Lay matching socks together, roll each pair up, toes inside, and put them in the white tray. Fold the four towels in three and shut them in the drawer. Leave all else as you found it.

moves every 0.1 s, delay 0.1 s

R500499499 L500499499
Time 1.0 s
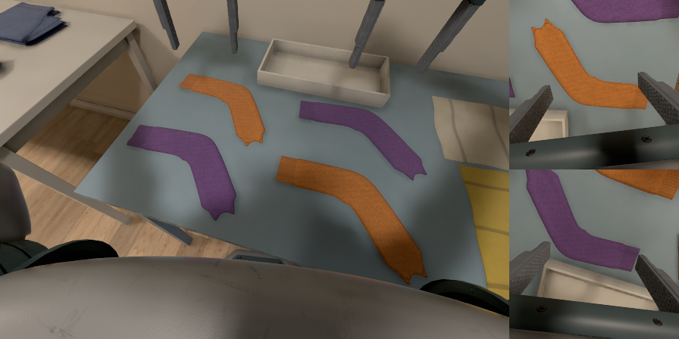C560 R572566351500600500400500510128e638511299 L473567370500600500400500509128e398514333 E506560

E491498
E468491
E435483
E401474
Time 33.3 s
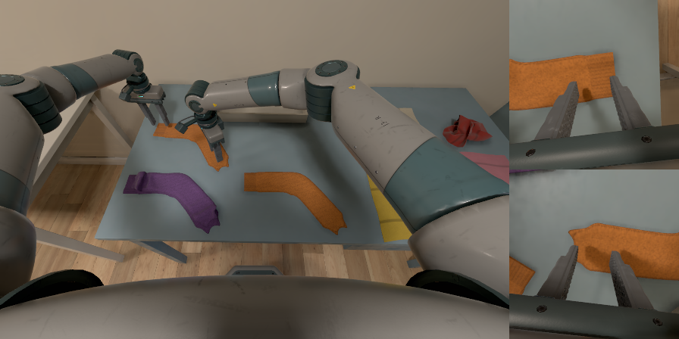C558 R466660366501600500450500587048e543567339 L402660407500600500400500506048e389566325 E500558

hold
R501503500 L502503498
R500508500500500501496 L503508498500500500496
R500516500 L504515498
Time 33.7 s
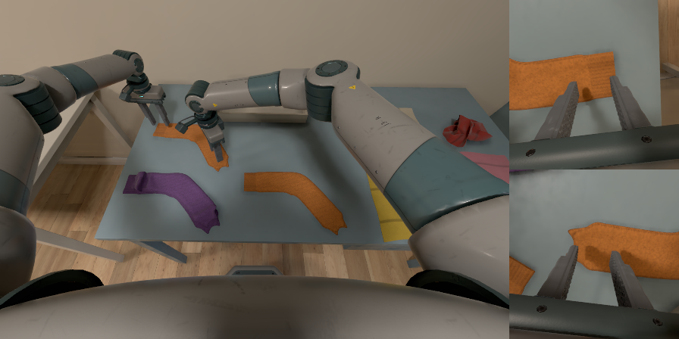C558 R466661366501600500450500587046e543568339 L402661406500600501400500506048e390567325 E500558

R500520501 L505519498
R500520501500500500500 L505519497
R500516500 L503515497
R500509499 L502508498
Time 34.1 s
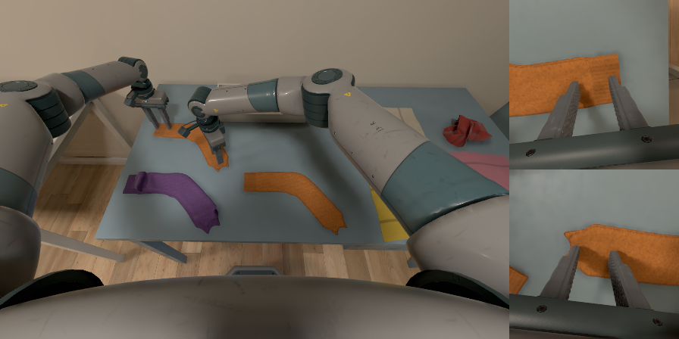C558 R466667367500600500450500587044e542572338 L403667406500600500400500506044e392570326 E500558

hold
L502500498
R502499499500500500497
L502499498500500501497
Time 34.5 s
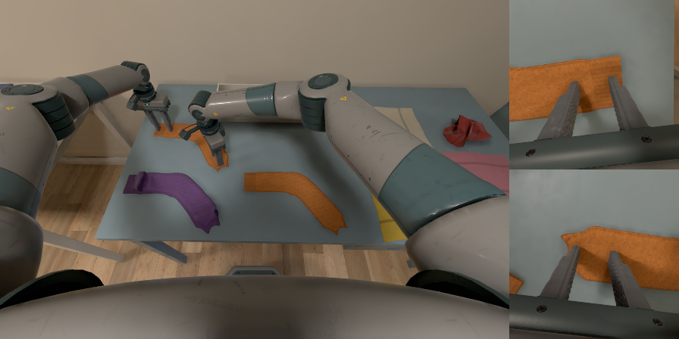C558 R466669367500600500450500586044e541573337 L403669406500600500400500506044e393572326 E500558

L501498499500500501496
R501499499 L501498499
L501498499500500500500
hold
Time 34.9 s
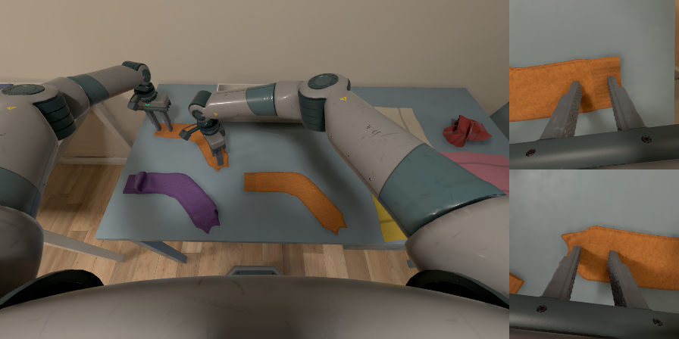C558 R466669367500600499450501586041e541573337 L403669406499600500400499506040e393572326 E500558

hold
L501498498500500500503
R501500499 L501499498
R501501499 L501501498
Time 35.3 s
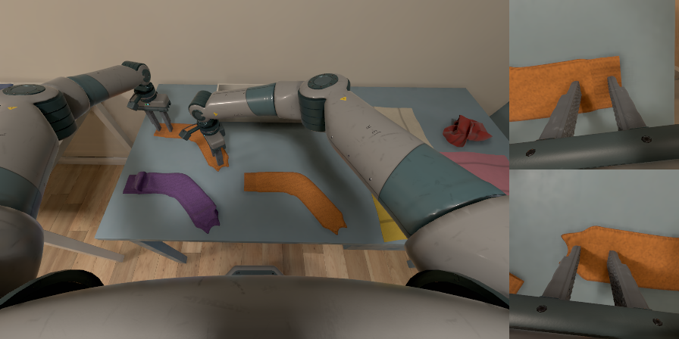C558 R466670367500600499450501586041e541573337 L403669406500600500400500506043e393572326 E500558

R501502499 L501502498500500500497
R501503499 L501503498
R501503499 L501503498
R501503499
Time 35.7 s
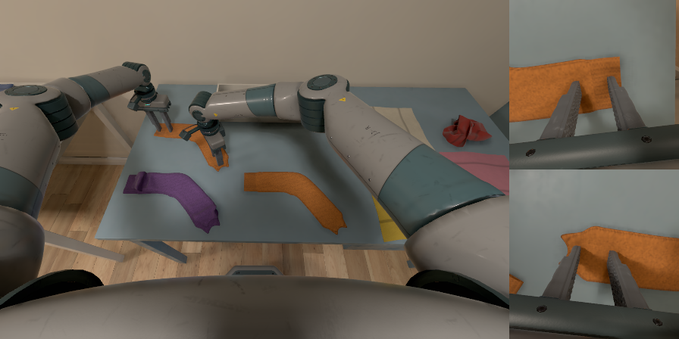C558 R466670367500600500450500586041e540574337 L403670407500600500400500506040e393573326 E500558

L501502498
R501503499500500500495 L501502498500500500496
R500502500 L502502498
R500502501500500500494 L503502498500500500494
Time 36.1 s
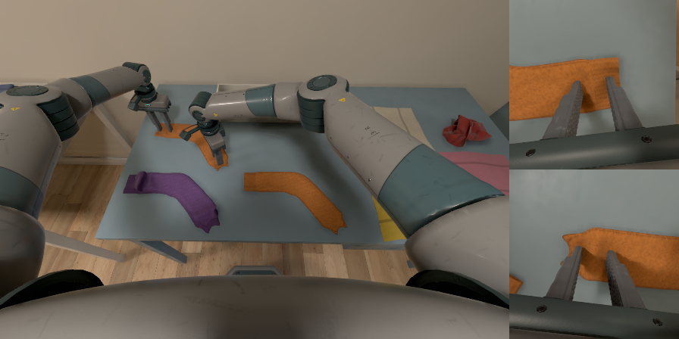C558 R465670367500600500450500586036e540574338 L403670407500600500400500506036e394573327 E500558

R499502502 L504502498
R499502502500500500494 L504502498500500500494
R499502503 L505501498
R499502502500500500494 L505502498500500500494
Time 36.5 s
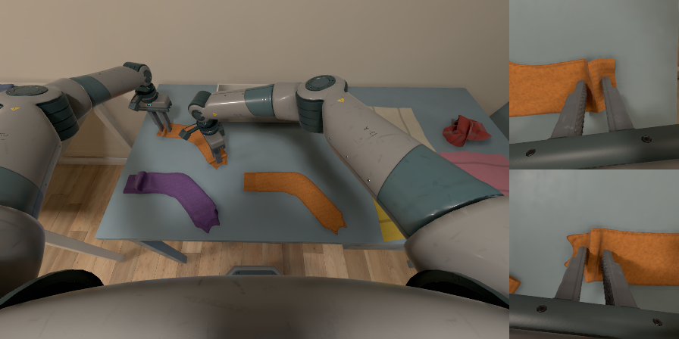C558 R465670368500600500450500586024e539574337 L404670407500600501400500506024e394573327 E500558

R499502503 L506502498
R499502502500500500494 L506501498500500500494
R499502503 L506502498
R499502502500500500497 L505502498500500500495
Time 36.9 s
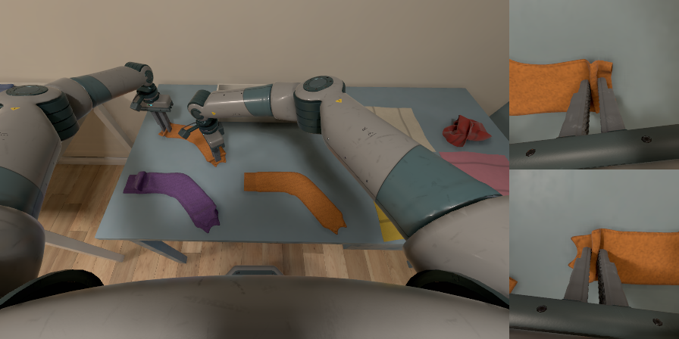C558 R464670369500600500450500586011e538574337 L406670407500600501400500506013e394573327 E500558

R499502502 L505501498
R499502502500500500495 L505502498
R499502503 L505502498
L505501498
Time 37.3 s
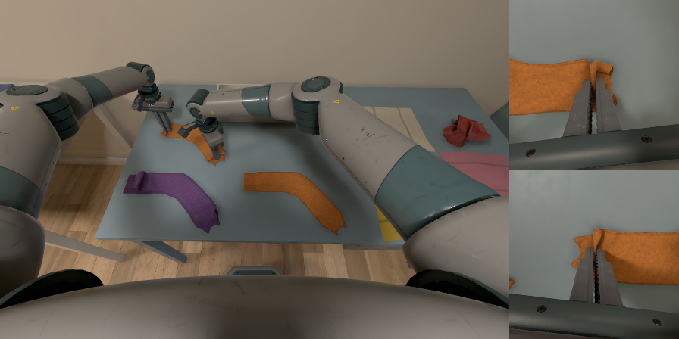C558 R464670370500600500450500586003e537574337 L407670407500600501400499506007e394573327 E500558

R500502502
L503502498
hold
hold
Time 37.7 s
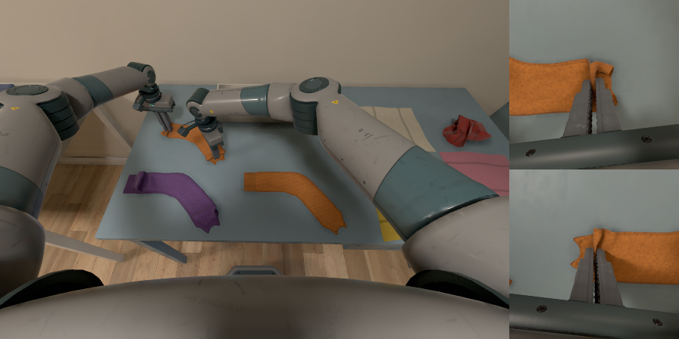C558 R463670371500600500450500586003e536574336 L407670407500600501400500506007e394573327 E500558

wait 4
R501495499 L502494498
R501486499 L502485498
R502473498 L502472498
R503461497 L502460497500500500495
R504454496 L504454496
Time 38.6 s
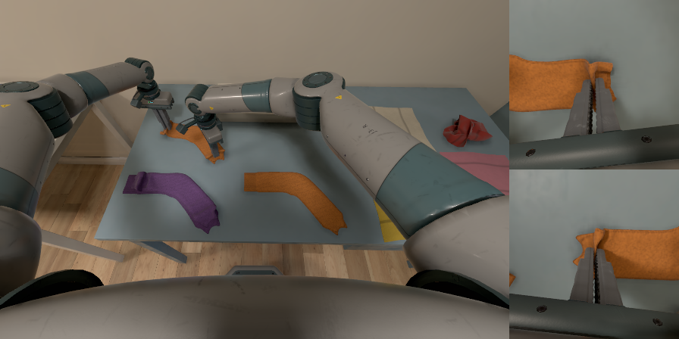C558 R464663370500600500450500586003e539570337 L408663406500600501400500506003e391568325 E500558

R505452495 L505452495e491475499
R507453494 L507453494e492474499
R510455493 L510455493
R519462490 L519461490
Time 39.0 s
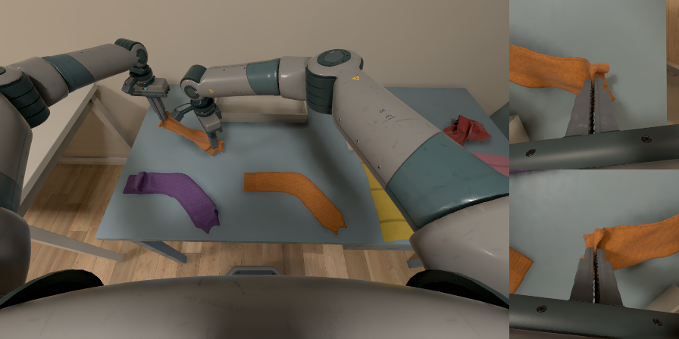C558 R465650370500600500450500586003e542563340 L409650405500600501400500506003e387562325 E500558

R529470487 L528469486
R537478485 L536477483
R541483484 L540483482
R543487483 L542487482
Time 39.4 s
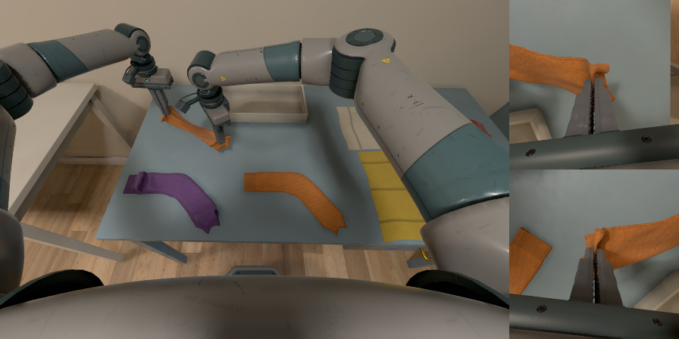C558 R474640366500600501450499586003e553555342 L418640401499600501400499506003e384556324 E500558

R544489483 L542489482e508494505
R544491483 L543490482e510494506
R544492483 L543491481e512493508
R544493483 L543493481
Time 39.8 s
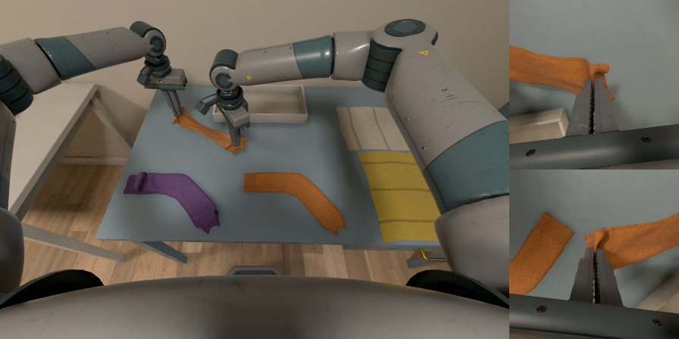C558 R488637361500600501450499586003e568552343 L432637395499600501400499506003e385554325 E500558

R545494484 L543494481
R545494484 L544494481
R545495483 L543494481
R544496482 L543495481
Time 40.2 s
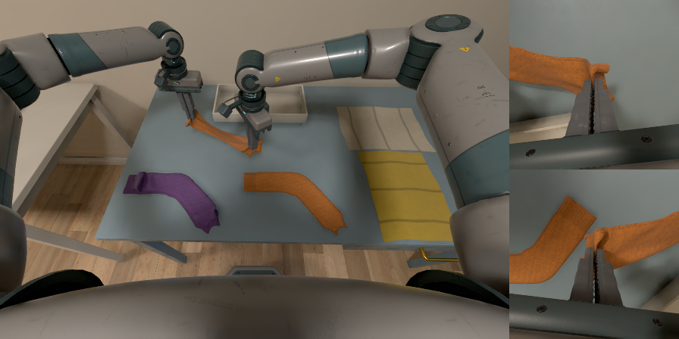C558 R503635356500600500450500586003e583549341 L446635389499600501400499506003e389552327 E500558

R544497482 L543496481
R544498482 L543497480e523499512
R544499482 L544498480
R544500482499499500500 L543499480
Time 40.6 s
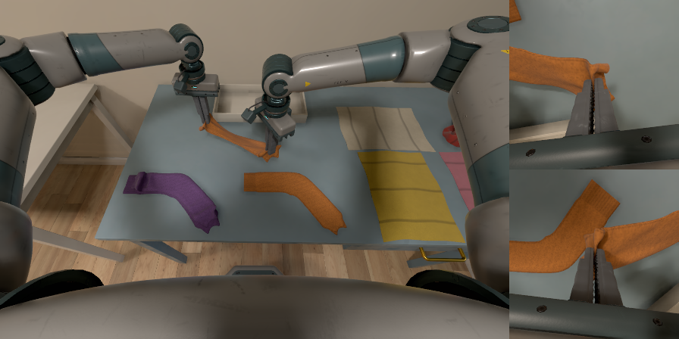C558 R517634350500600500450500586003e597548338 L460634383499600500400499506003e394552330 E500558

R544501482 L543501480500499500500
R544502482499498500500e540499481 L542502480
R544503483e539498479 L542503481
R543503483500498499500 L543504481500499499500
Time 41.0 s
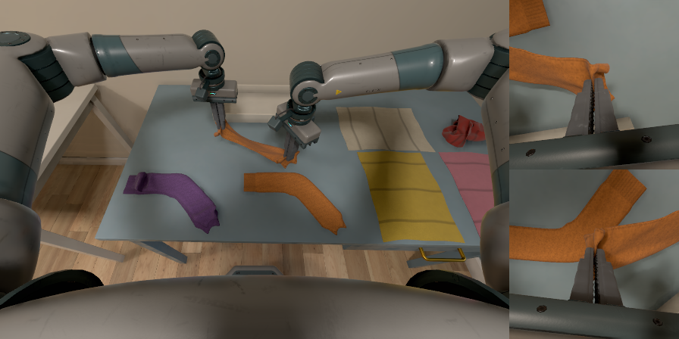C558 R532635345499600500448500586003e612548332 L474635377499600501400499505003e402552334 E500558

R543504483 L542504481e532503511
R543505482 L542505480500499499500
R543506482500499500500 L542505480500499500500
R543507482 L541507480499499500500
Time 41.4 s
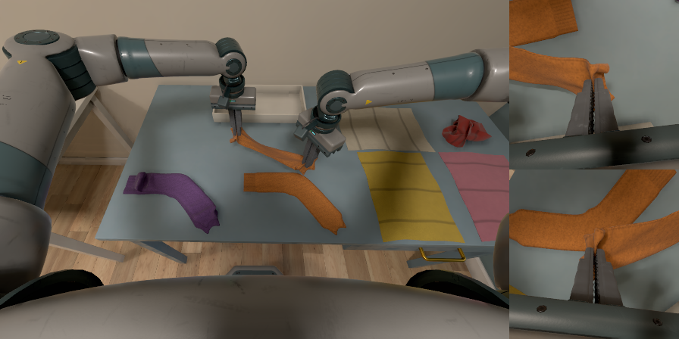C558 R546637340500600500447500585003e625548324 L489637372500600500400500504003e411554337 E500558

R542506482500498500500 L541507480500499500500
R542507482 L540507480500498499500
R541508481499498499500 L540508480
R540510479 L539509478500498499500e534508505
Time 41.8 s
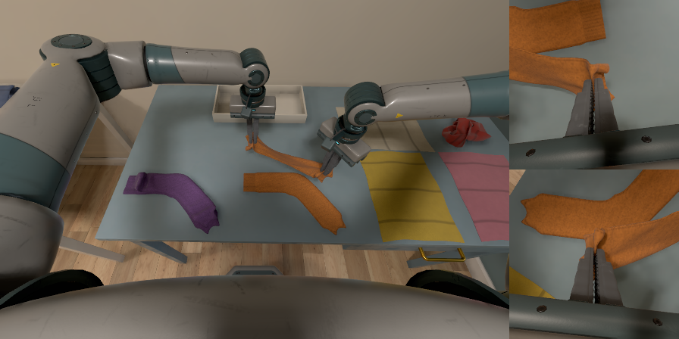C558 R560640334499600500446499584003e638549313 L502640365500600500400500502003e421556340 E500558

R538512478500498499500e529504466 L537512477
R529517475500498499500 L528517474500499500500
R518522473 L518523472500499500500
R503529472 L504529472
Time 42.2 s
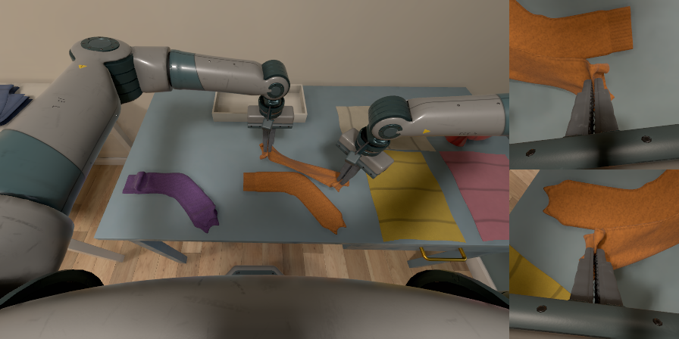C558 R572643327500600500444500583003e648550301 L514643358500600500400500501003e431558341 E500558

R492533474 L492533474
R486536476500499500500 L485536476
R483536477 L483537477e487523494
R484537477 L484537476e490522494
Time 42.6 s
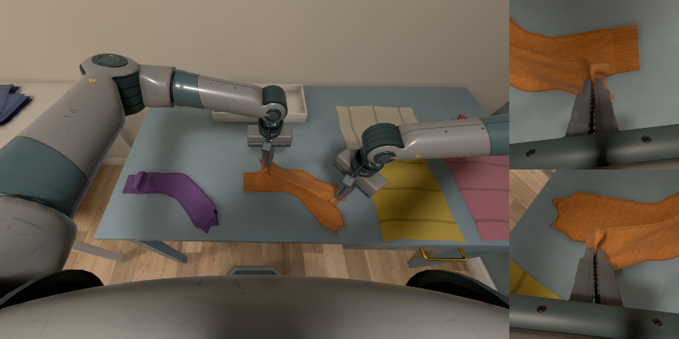C558 R571655319501600500443501582003e648557300 L513654350500600500400500500003e431565340 E500558

R486536476 L486536477e491521494
R488531479 L489531479
R491524483 L491524484
R494513489 L494514489
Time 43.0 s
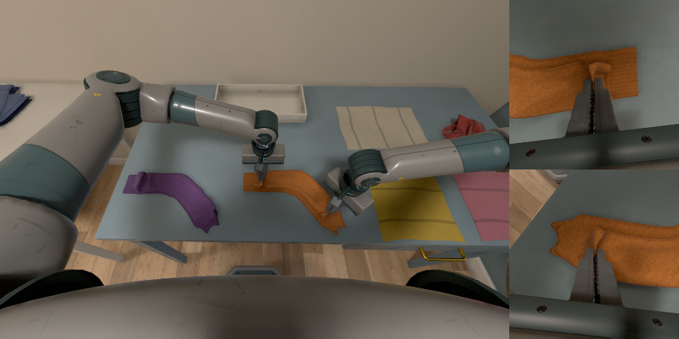C558 R567667312500600500443500582003e644566303 L508667343500600500400500500003e428573338 E500558

R497506494
R498501498
hold
R499500499
hold
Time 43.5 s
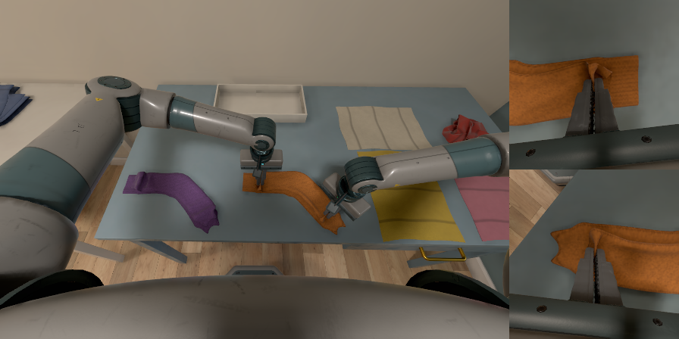C558 R566669310500600500443500582003e643569304 L508669341500600500400500500003e427575338 E500558

hold
hold
L497500499
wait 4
R499498498 L499498499
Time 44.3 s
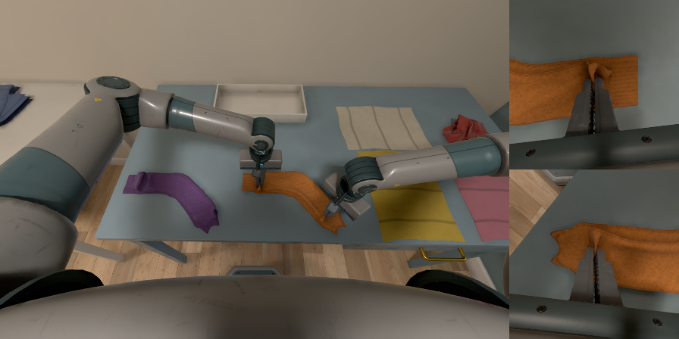C558 R566669310500600500443500582003e643569304 L507669341500600500400500500003e426575338 E500558

R499495497 L499495499
R498492496 L498492498
R497489495 L497490496
R496491492 L496492493
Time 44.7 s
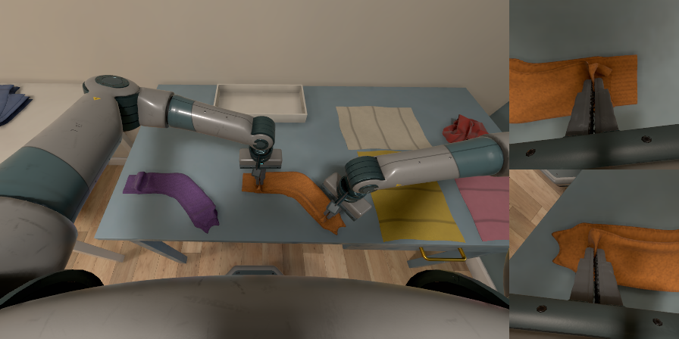C558 R565668309500600500443500582003e643569303 L507668341500600500400500500003e426575338 E500558

R495495491e498499503 L496495492
R495502491e496502504 L496502493
R496506494 L497506495
R498508498 L498508497
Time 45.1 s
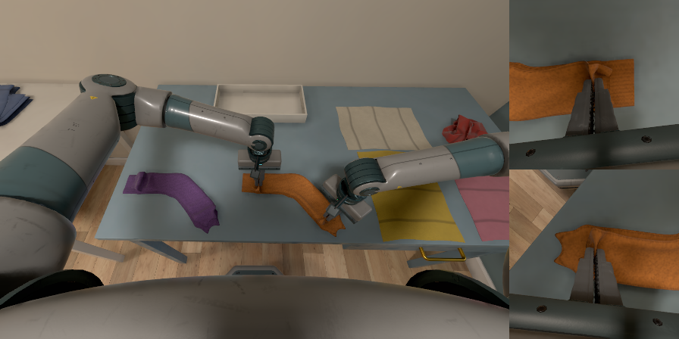C558 R564667307500600500443500582003e643570304 L506668339500600500400500500003e425575338 E500558

R499506501 L499506499
L499504500
hold
hold
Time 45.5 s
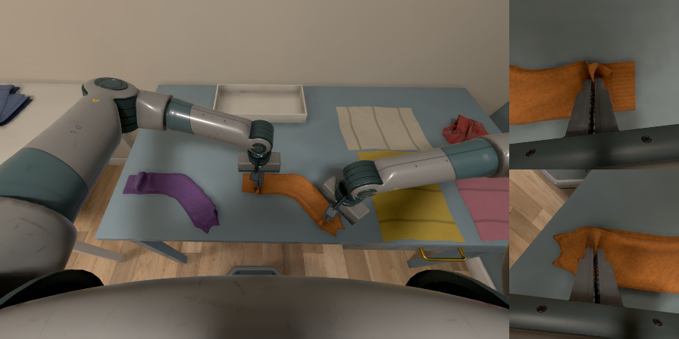C558 R564669307500600500443500582003e642570304 L506670338500600500400500500003e425576337 E500558

hold
hold
hold
R499500499
R498500499
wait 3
R499500499500500500510 L499499499500500500510
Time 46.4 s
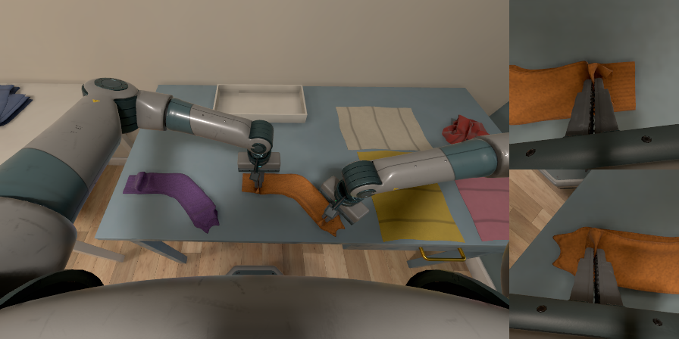C558 R564669307500600500443500582003e642571305 L506670339500600500400500500003e425576337 E500558

R500500498500500500508 L498499499500500500508
R501500496500500500508 L496500499500500500511
R502500495 L494500499
R502499494500500500508 L493500499500500500514
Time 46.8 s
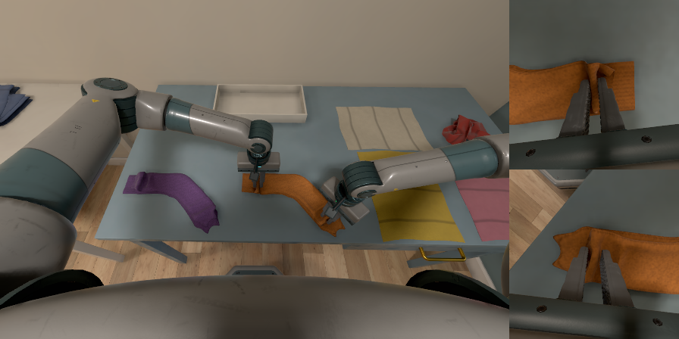C558 R564669307500600500443500582019e642571304 L505670339500600500400500500019e425576337 E500558

R502499494 L493499499
R502499494500500500507 L493499499500500500508
R503500494 L493500499
R503500494500500500508 L494501499500500500508
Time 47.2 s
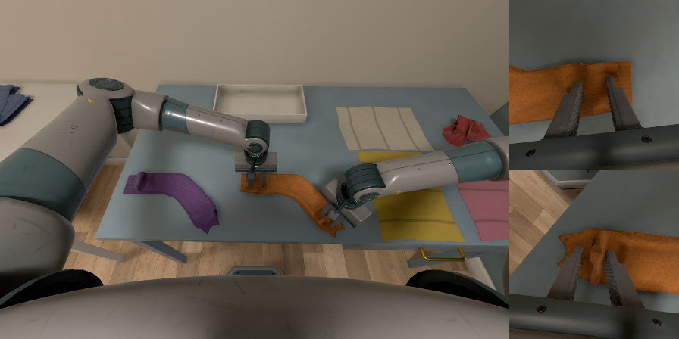C558 R565669305500600500443500582034e643571303 L503670339500600500400500500035e423576337 E500558

R503501494 L494501499
R503501495500500500508 L493500499500500500508
R502501495 L492500499
R502501495 L493501499
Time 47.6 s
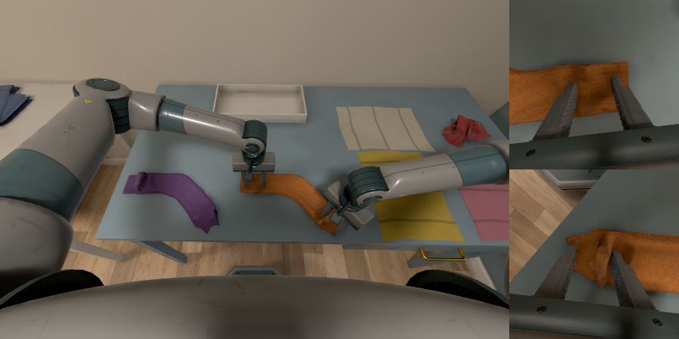C558 R566670304499600500443500582050e645571301 L501670339500600500400500500050e420576336 E500558

L495501499
R501500496
hold
R500500498
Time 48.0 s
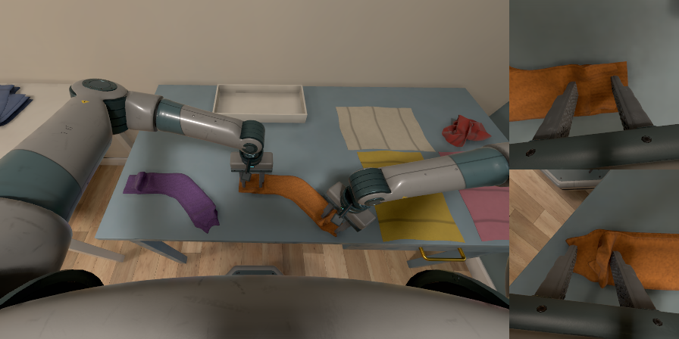C558 R567670303499600500443500582050e646571300 L500670339500600500400500500050e419576336 E500558

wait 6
R500498499 L499498499
R500491499e499491502 L499491499e501492500
R500481499e499483501 L499481499e501483500
R499471499e499474501 L499471499e500474500
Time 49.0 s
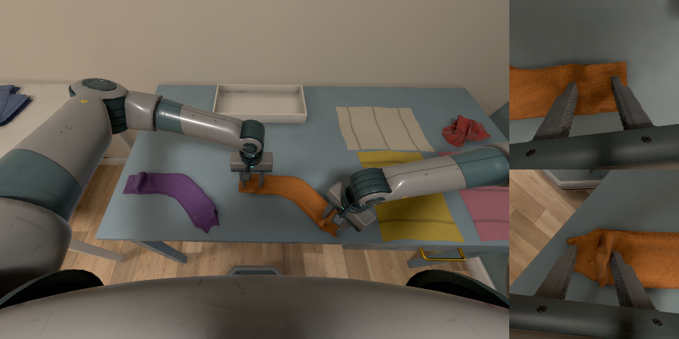C558 R567670303499600500443500582050e646572300 L500669338500600500400500500050e419576336 E500558

R499467498e500470501 L499467499e500470500
R499467498e499470501 L499467499e500470500
R499469499e499471501 L499469499e501471500
R499472500e499472502 L500472499e501473500
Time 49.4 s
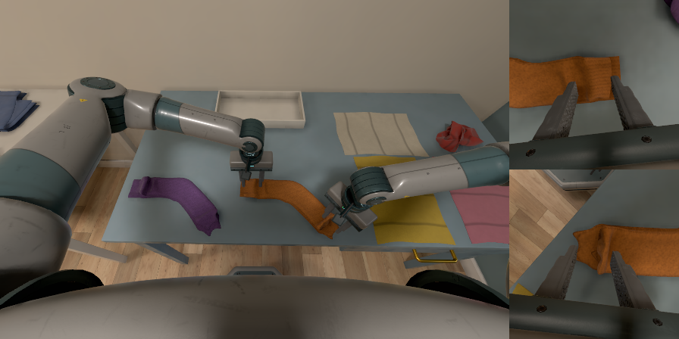C558 R567668302500600500443500582050e646572300 L500668339500600500400500500050e419576336 E500558

R499478500e498476502 L500478499e501477500
R499487499e498484502 Le502485499
L499494499
hold
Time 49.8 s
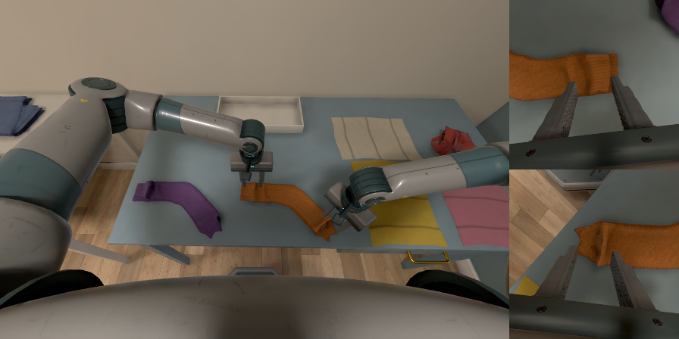C558 R567670303500600500443500582050e646571300 L500669339500600500400500500050e419576336 E500558

hold
hold
R499500499501500500500 L493496496500501500500
R499501499501500500503 L486494493500504500500
R500504498502499501500 L476490488500507500500
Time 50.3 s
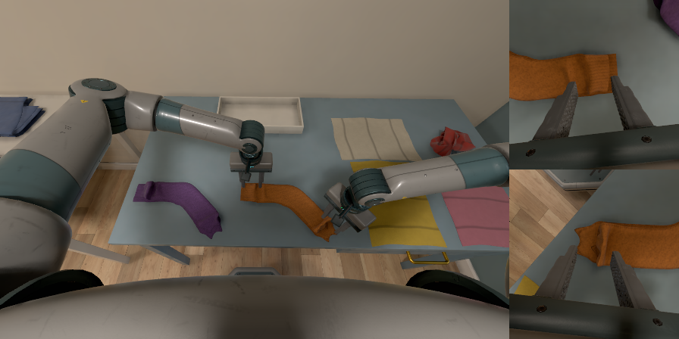C558 R567670302500600500443500582050e645571300 L499669338500600500400500501050e419575336 E500558

R500506498503499501503 L469487484500509500503
R500507497503498502500 L465485482500511500500
R500508498503498502500 L463484481500512500500
R500508498503498502500 L463484481500513500500e465483491
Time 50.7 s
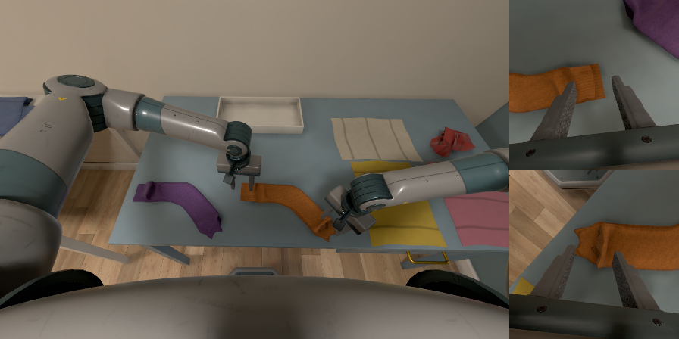C558 R567672302498600502442497581056e647573298 L490665333500600500401500511053e410572334 E500558

R500508498503498502506 L463485481500513500500e465482490
R500508498504498502500 L463485481500513500500e466481489
R500508498504498502504 L462486480500514500504
R501509498504498503500 L463486479500516500500
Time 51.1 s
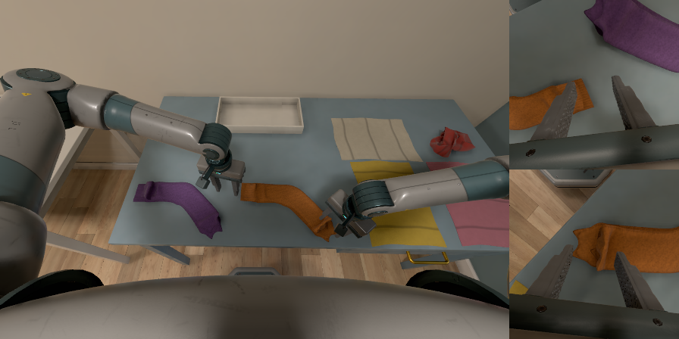C558 R568676302495600506440492580067e648574296 L478661327500600500404500526053e398567331 E500558

R501510498504498503504 L463487479500517500505
R500510499505497503500 L466488479499519500500
R499511499505497503500 L468490479499520501500
R499512499504498503500 L472493477500521501500
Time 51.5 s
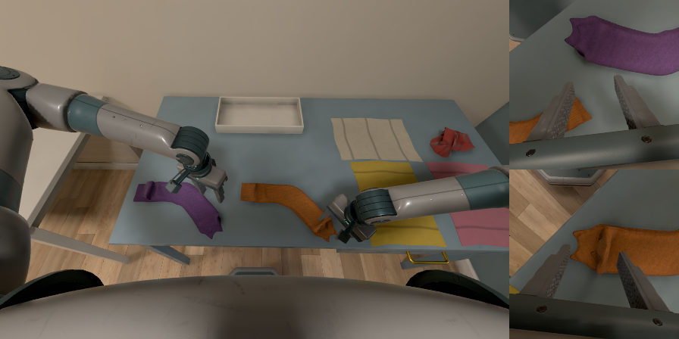C558 R568679302492599511438487578070e650576292 L466657321501600500411501545060e387562325 E500558

R499514499503498502500 L475497475500521501500
R499515499 L478501475500521500500
R499515500 L481503476500521500500
R500512500 L487506481500518500500e492499494
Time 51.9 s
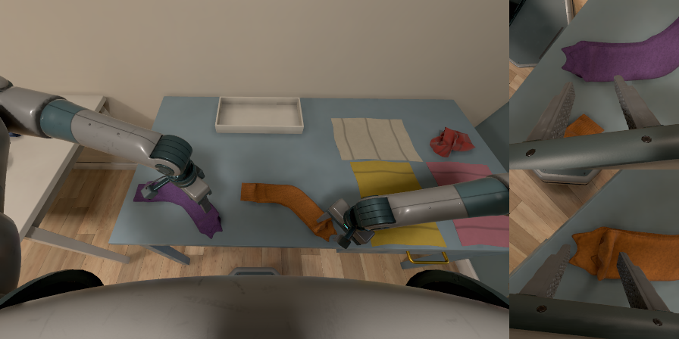C558 R568684302489599513437483576070e650579290 L458656313501600500425500566060e379560321 E500558

R500508500 L493506486500514500500
R500504499 L497505492500509500500
R500502499 L499502496
hold
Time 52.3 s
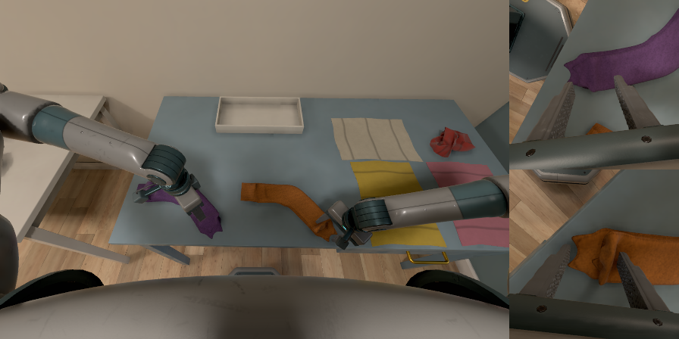C558 R568687302489599514437483576070e650581290 L455658309501600500436500577060e377560319 E500558

hold
hold
R499500499499500499500
R499501499497500498500
R500502499495500497500
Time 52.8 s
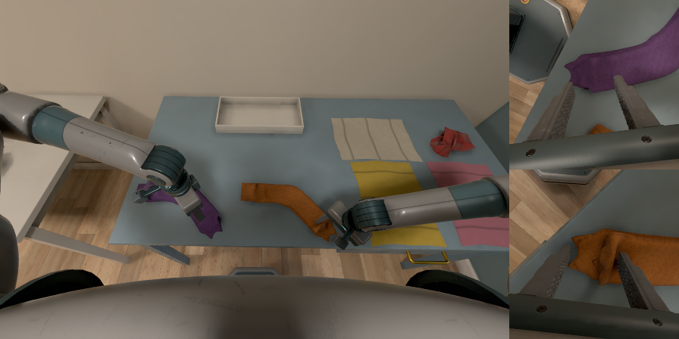C558 R568687302490599513437483576070e650581290 L455658309501600500437500577060e377560319 E500558

R500503499494500496500e488498519
R500503499494500496500
R499502500495500496500
R499501499
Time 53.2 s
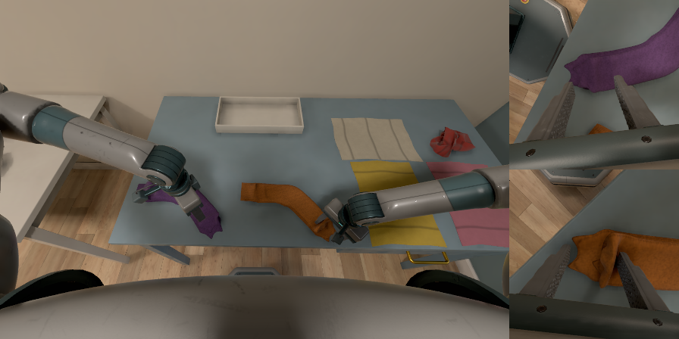C558 R568688302495600506436492577071e646581296 L455658309501600500437500577060e377560319 E500558

hold
hold
hold
R499499500500500500494
R498500501501500500500
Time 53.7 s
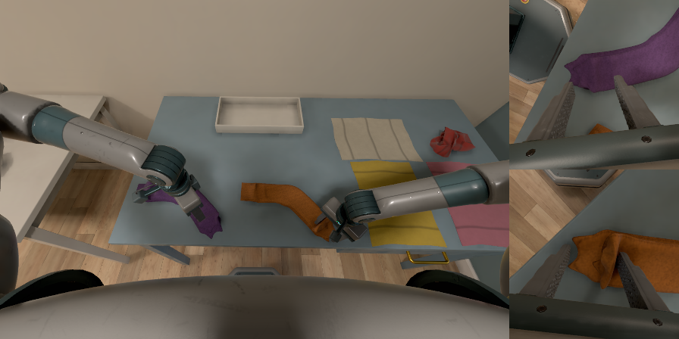C558 R568689302496600505436494577070e645581297 L455658309501600500437500577060e377560319 E500558

R498500502
R497500502501500500494
R497500503501500501500
R497500503501500501494
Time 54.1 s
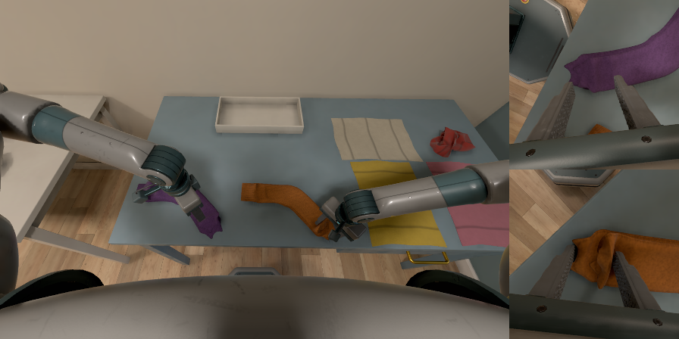C558 R567689303495600506436493577058e645581297 L455658309501600500437500577060e377560319 E500558

R497500504
R497500503501500500494
R496500504502500501500
R497499503502500501494
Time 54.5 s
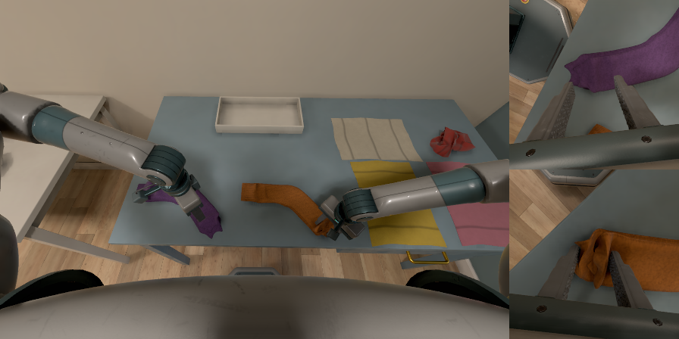C558 R566689304495600506436492577047e644581298 L455658309501600500436500577060e377560319 E500558

R497499503503500502500
R497499503503500502494
R496500503503500502500
R496500503503500502494
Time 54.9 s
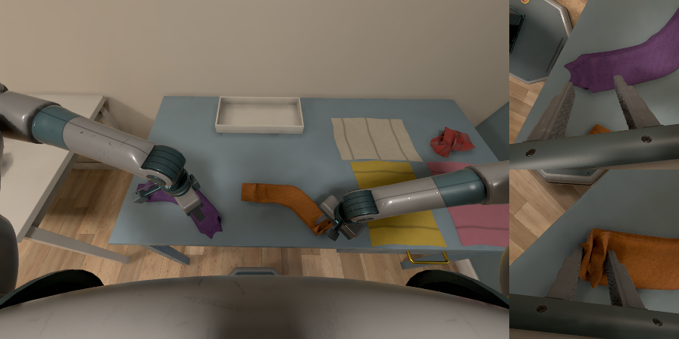C558 R565689305492599510436488576034e645582297 L455658309501600500437500577060e377560319 E500558

R496500503503500502500
R497499503502500502494
R496500504502500502500
R497500503502500502494
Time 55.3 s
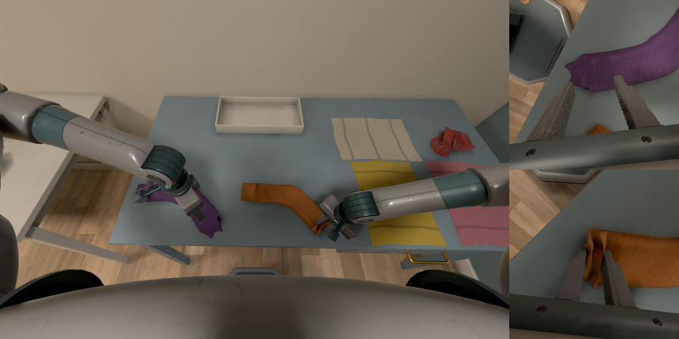C558 R564689307491599512437485576023e645582296 L455658309501600500437500577060e377560319 E500558

R497500502
R498500501501500501494
R499500500
R500499499500500500496
